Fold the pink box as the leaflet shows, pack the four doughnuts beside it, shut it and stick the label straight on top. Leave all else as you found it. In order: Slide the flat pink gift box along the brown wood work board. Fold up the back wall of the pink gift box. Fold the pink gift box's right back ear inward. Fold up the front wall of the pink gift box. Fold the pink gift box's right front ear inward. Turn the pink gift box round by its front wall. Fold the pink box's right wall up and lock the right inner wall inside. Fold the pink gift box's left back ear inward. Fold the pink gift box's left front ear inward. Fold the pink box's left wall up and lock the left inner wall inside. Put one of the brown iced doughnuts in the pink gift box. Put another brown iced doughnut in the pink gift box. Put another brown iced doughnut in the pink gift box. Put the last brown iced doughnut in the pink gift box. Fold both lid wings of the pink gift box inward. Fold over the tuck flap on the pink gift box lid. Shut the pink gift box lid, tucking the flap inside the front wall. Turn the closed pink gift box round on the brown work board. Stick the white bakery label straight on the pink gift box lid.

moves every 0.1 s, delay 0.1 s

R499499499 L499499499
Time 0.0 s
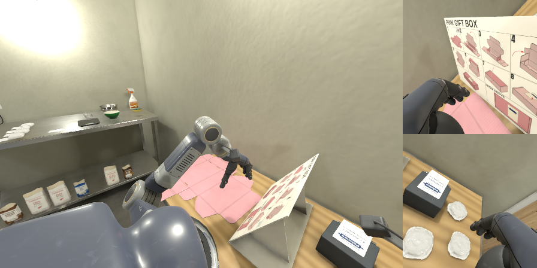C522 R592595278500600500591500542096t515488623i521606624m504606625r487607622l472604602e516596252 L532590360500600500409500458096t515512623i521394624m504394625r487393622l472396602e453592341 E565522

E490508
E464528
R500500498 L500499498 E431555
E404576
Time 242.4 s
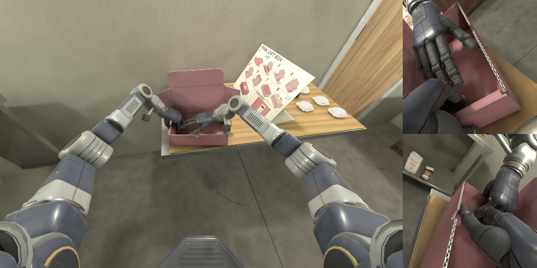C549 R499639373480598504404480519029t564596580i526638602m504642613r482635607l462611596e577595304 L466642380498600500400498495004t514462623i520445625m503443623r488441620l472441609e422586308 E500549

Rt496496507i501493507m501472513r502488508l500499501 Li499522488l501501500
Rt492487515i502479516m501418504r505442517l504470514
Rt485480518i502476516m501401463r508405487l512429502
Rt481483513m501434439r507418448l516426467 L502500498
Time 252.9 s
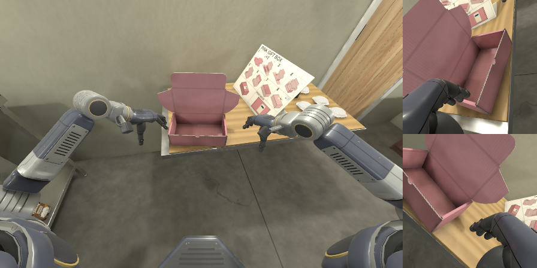C549 R553613343494600507470492595096t515488623i521604625m504605625r487606621l472604602e620585263 L453613347503600502433504426096t515511623i521396625m504395626r487394622l472396603e387593273 E500549

R539499477498517499500e507499466 L499500477499482501500e496501488
R539500477497517499500e505500466 L500501477498482501500
R539500477497517499500e503499467 L500500477498481501500
R539499477498517499500e501498466 L500500479499481501500
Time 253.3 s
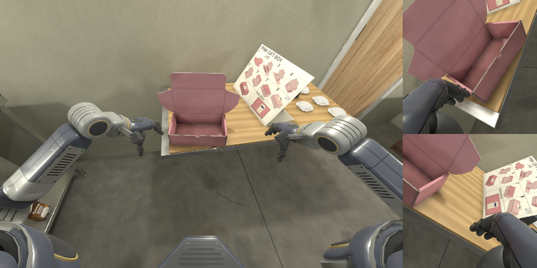C549 R570613334497600505496495600096t515488623i521604625m504605625r487606621l472604602e623585248 L452613337501600501456502410096t515511623i521396625m504395626r487394622l472396603e385594267 E500549

R539499477498517499500 L500500483499481501500
R535499480497517499500 L500500489499485501500
R527500485497517499500 L500500495500492500500
R518500490498514498500
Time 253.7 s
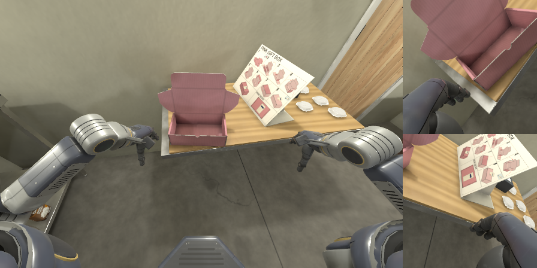C549 R586613324499600502522498598096t515488623i521604625m504605625r487606621l472604602e623585234 L452613330500600500481500402096t515511623i521396625m504395626r487394622l472396603e385595268 E500549

R507499495499507499500
R501499498
hold
hold
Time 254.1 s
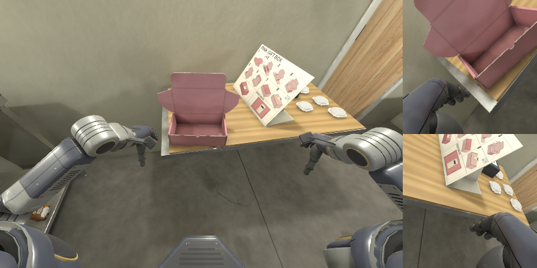C549 R591613321500600500534500594096t515488623i521604625m504605625r487606621l472604602e623584232 L452613330500600500483500401096t515511623i521396625m504395626r487394622l472396603e386595267 E500549

hold
hold
R499499499 L499500499
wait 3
B503500500
B513502501
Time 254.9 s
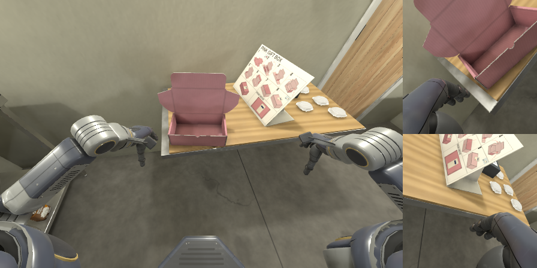C549 R591613321500600500534500594096t515488623i521604625m504605625r487606621l472604602e623584232 L452613330500600500483500401096t515511623i521396625m504395626r487394622l472396603e386595267 E500549

B525504502
L499502504499500500500 B530505503
B524504502
R499500500 L499500500
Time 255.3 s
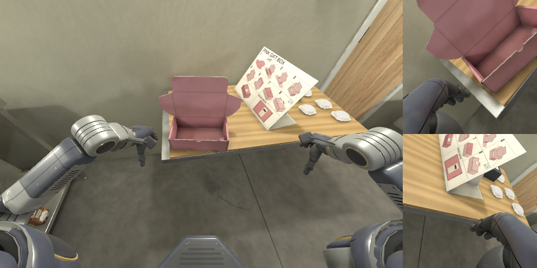C549 R591613322500600500534500594096t515488623i521604625m504605625r487606621l472604602e623584233 L452613330500600500483500401096t515511623i521396625m504395626r487394622l472396603e386595268 E500549

B501497500
B498491501
B499486501
B501481502
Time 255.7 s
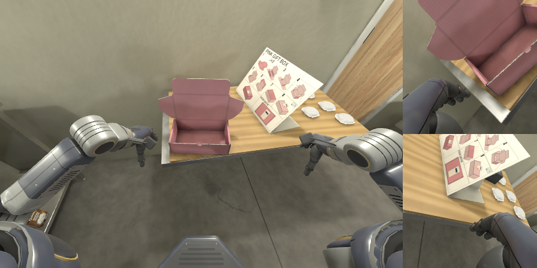C549 R591612321500600501534499594096t515488623i521604625m504605625r487606621l472604602e623584232 L452613330500600500483500401096t515511623i521396625m504395626r487394622l472396603e386595268 E500549

B503476502
B503471503
B503467503
B503462503
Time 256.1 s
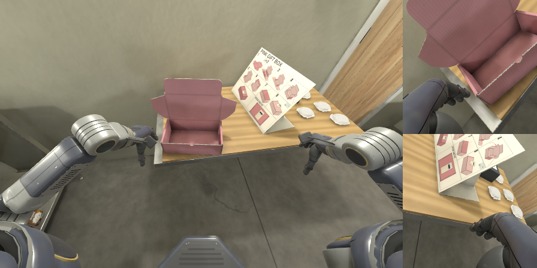C549 R591613321500600500534500594096t515488623i521604625m504605625r487606621l472604602e623584232 L452614330500600500483500401096t515511623i521396625m504395626r487394622l472396603e386595267 E500549

B504458503
B504454504
B505450505
B505446505
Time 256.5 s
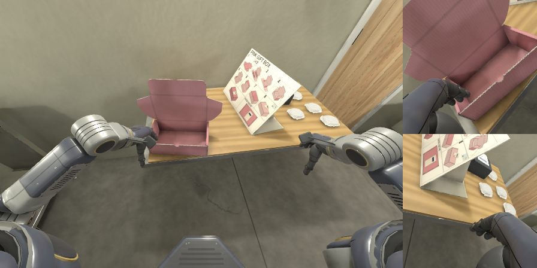C549 R591613322500600500534500594096t515488623i521604625m504605625r487606621l472604602e623584233 L452614330500600500483500401096t515511623i521396625m504395626r487394622l472396603e386595268 E500549

B505442505
B505439505
B505437505
B506435505
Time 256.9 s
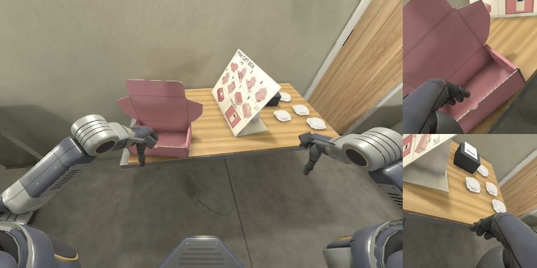C549 R591613322500600500534500594096t515488623i521604625m504605625r487606621l472604602e623584233 L452614330500600500483500401096t515511623i521396625m504395626r487394622l472396603e386595268 E500549

B506433506
B506431506
B506429506
B507428506
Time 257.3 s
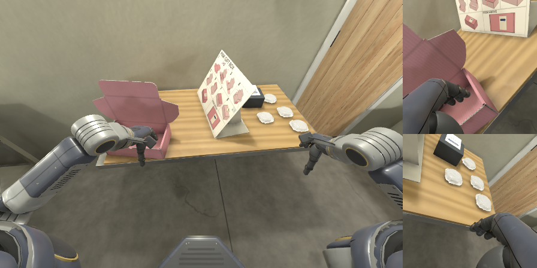C549 R591613321500600500534500594096t515488623i521604625m504605625r487606621l472604602e623584232 L452614330500600500483500401096t515511623i521396625m504395626r487394622l472396603e386595267 E500549

B507427507
B507427506
B506427506
B506428506
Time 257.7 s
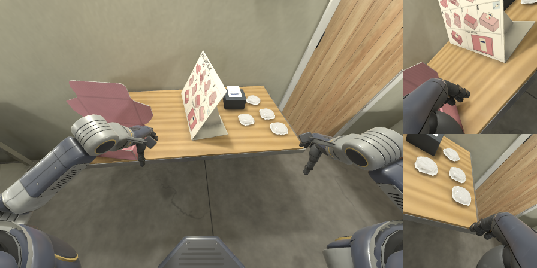C549 R591613322500600500534500594096t515488623i521604625m504605625r487606621l472604602e623584232 L452614330500600500483500401096t515511623i521396625m504395626r487394622l472396603e386595267 E500549

B506429507
B507430506
B506432506
B506434506
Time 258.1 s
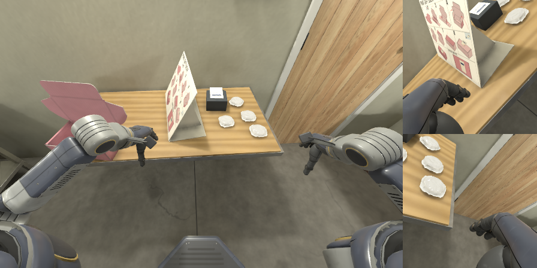C549 R591613322500600500534500594096t515488623i521604625m504605625r487606621l472604602e622584233 L452613330500600500483500401096t515511623i521396625m504395626r487394622l472396603e385595268 E500549

B506436506
B506438505
B505441505
B505444505
